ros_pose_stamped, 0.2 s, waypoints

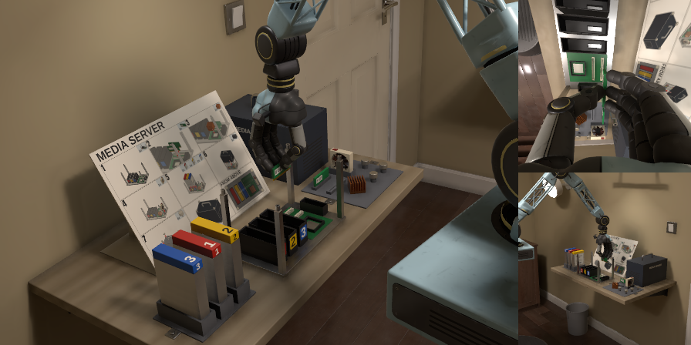R 706 -109 170, 7 2 -100, 98 18 7, 0, tips 0 -12 175, 30 11 177, 0 11 177, -30 11 177. Base. Camera -203 776 796, 66 -59 -46, -70 -71 -8
pose: {position: {x: 0.7059, y: -0.1085, z: 0.1698}, orientation: {x: 0.639, y: 0.768, z: 0.029, w: 0.020}}
gripper: {position: 0.0000}
thumb: {thumb_x: 0.0000, thumb_y: -0.0116, thumb_z: 0.1747}
index: {index_x: 0.0303, index_y: 0.0108, index_z: 0.1773}
middle: {middle_x: 0.0000, middle_y: 0.0107, middle_z: 0.1772}
ring: {ring_x: -0.0303, ring_y: 0.0106, ring_z: 0.1771}
base: {forward: 0.0000, left: 0.0000, turn_left: 0.000}

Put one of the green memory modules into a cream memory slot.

pose: {position: {x: 0.7061, y: -0.1080, z: 0.1191}, orientation: {x: 0.633, y: 0.773, z: 0.026, w: 0.018}}
thumb: {thumb_x: 0.0000, thumb_y: 0.0244, thumb_z: 0.1517}
index: {index_x: 0.0303, index_y: -0.0100, index_z: 0.1675}
middle: {middle_x: 0.0000, middle_y: -0.0089, middle_z: 0.1678}
ring: {ring_x: -0.0303, ring_y: -0.0089, ring_z: 0.1677}
